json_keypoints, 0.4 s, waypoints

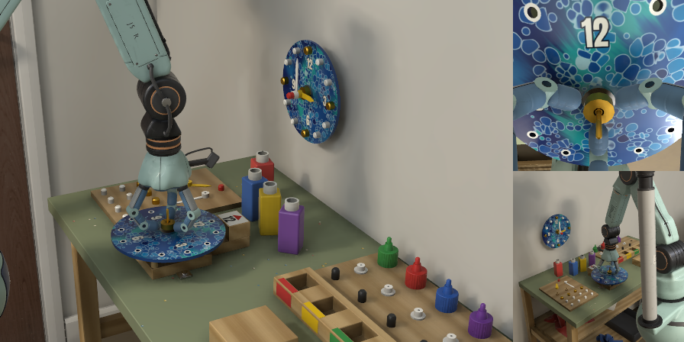R 352 -56 66, 1 0 -100, -55 -84 0, 33, tips 0 -25 132, 21 12 132, -21 12 132. Base. Camera -145 -1325 779, 43 81 -41, 88 -47 1
{"arm": {"points": [351.8, -56.4, 185.9, 367.0, -34.2, 65.9, 337.9, -78.8, 65.8], "thumb": [0.0, -24.7, 132.0], "index": [21.5, 11.9, 132.5], "middle": [-21.2, 12.2, 132.2]}, "base": [0.0, 0.0, 0.000]}

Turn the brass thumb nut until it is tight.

{"arm": {"points": [352.3, -57.3, 185.5, 344.5, -32.0, 65.5, 361.2, -81.9, 65.4], "thumb": [0.0, -24.9, 132.1], "index": [21.1, 11.6, 132.3], "middle": [-21.4, 12.2, 132.1]}, "base": [-0.5, -0.3, 0.000]}
